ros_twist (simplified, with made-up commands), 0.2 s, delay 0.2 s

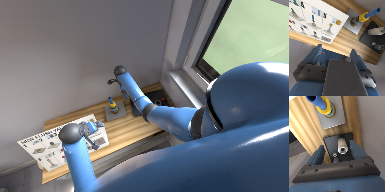R 604 -161 223, -1 0 -100, 96 -28 -1, 80. L 403 115 307, 33 -10 -94, 9 -99 14, 94. Base. Camera 92 -35 949, 48 -27 -83, -50 -87 0

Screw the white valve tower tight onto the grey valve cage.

right_twist: {linear: {x: -0.007, y: -0.126, z: -0.073}, angular: {x: -0.01, y: -0.03, z: 0.69}}
right_gripper: {position: 0.080}
left_twist: {linear: {x: 0.000, y: 0.000, z: 0.000}, angular: {x: 0.00, y: 0.00, z: 0.00}}
left_gripper: {position: 0.094}
cmd_vel: {linear: {x: 0.000, y: 0.000}, angular: {z: 0.00}}
